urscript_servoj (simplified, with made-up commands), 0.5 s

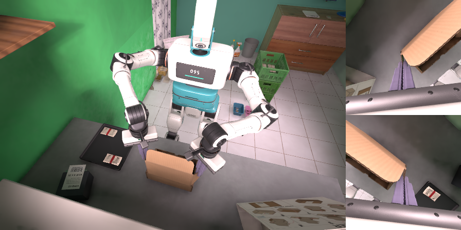R joints 112 13 -113 60 -63 83 10, 588 -101 175, 5 4 -100, 52 -85 0, 2. L joints 91 21 -71 65 -98 104 8, 585 144 177, 6 -4 -100, -57 -82 0, 2. Torso joints 309. Base. Camera 906 124 878, -63 -20 -75, -32 95 2
right: servoj([1.9570, 0.2324, -1.9698, 1.0402, -1.1027, 1.4490, 0.1706])
right: rq_move(252)
left: servoj([1.5895, 0.3673, -1.2404, 1.1284, -1.7101, 1.8107, 0.1371])
left: rq_move(252)
set_torso([0.309])
set_base([0.000, 0.000, 0.0000])

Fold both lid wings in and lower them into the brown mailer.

right: servoj([2.0237, 0.2008, -2.0441, 1.1604, -1.1023, 1.3626, 0.8441])
right: rq_move(255)
left: servoj([1.6011, 0.3612, -1.2903, 1.2591, -1.7299, 1.7849, 0.9378])
left: rq_move(255)
set_torso([0.310])
set_base([0.000, 0.000, -0.0002])
